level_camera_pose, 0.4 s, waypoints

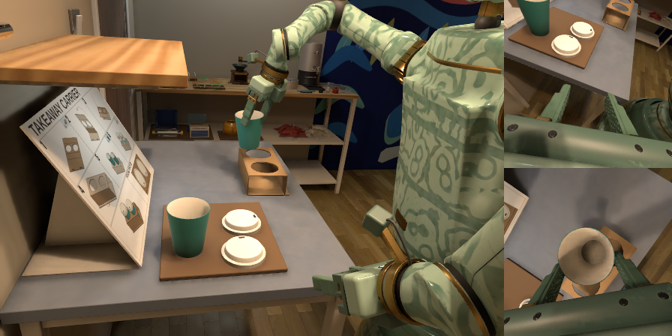R 26 264 932, -29 94 18, 55 1 83, 76. L 155 350 416, -30 57 76, 93 -1 37, 55. Base. Camera 437, 3 40 92, 100 -8 0
R506566483471594518555501583076 L539587354470557576593499537055 B500500500

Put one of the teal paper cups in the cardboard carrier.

R511570492472594519556500583075
